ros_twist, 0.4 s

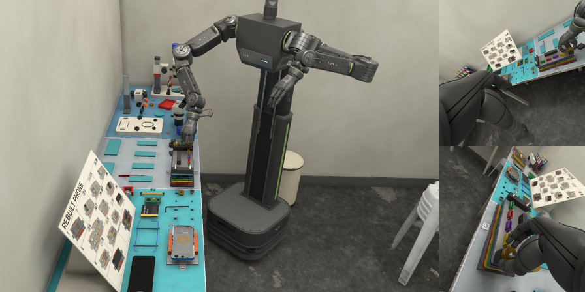R 545 -17 101, -1 0 -100, 90 44 -1, 28, tips 13 18 104, 20 59 105, 5 58 104, -8 34 55, -18 33 49. L 386 323 387, 0 0 -100, -97 25 0, 81, tips 13 10 103, 18 -89 104, 3 -90 105, -11 -90 102, -24 -88 86. Base. Camera 1742 1116 1016, -68 -55 -48, -66 75 7

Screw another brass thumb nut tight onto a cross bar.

right_twist: {linear: {x: -0.076, y: -0.002, z: -0.003}, angular: {x: 0.01, y: 0.03, z: 1.09}}
right_gripper: {position: 0.000}
right_thumb: {thumb_x: 0.000, thumb_y: 0.017, thumb_z: -0.005}
right_index: {index_x: -0.001, index_y: -0.010, index_z: 0.000}
right_middle: {middle_x: 0.000, middle_y: -0.010, middle_z: -0.004}
right_ring: {ring_x: -0.001, ring_y: 0.000, ring_z: -0.002}
right_little: {little_x: 0.002, little_y: -0.002, little_z: -0.002}
left_twist: {linear: {x: 0.002, y: 0.002, z: -0.001}, angular: {x: 0.00, y: 0.00, z: 0.00}}
left_gripper: {position: 0.081}
left_thumb: {thumb_x: 0.000, thumb_y: 0.000, thumb_z: 0.000}
left_index: {index_x: 0.000, index_y: 0.000, index_z: 0.000}
left_middle: {middle_x: 0.000, middle_y: 0.000, middle_z: 0.000}
left_ring: {ring_x: 0.000, ring_y: 0.000, ring_z: 0.000}
left_little: {little_x: 0.000, little_y: 0.000, little_z: 0.000}
cmd_vel: {linear: {x: 0.000, y: 0.000}, angular: {z: 0.000}}
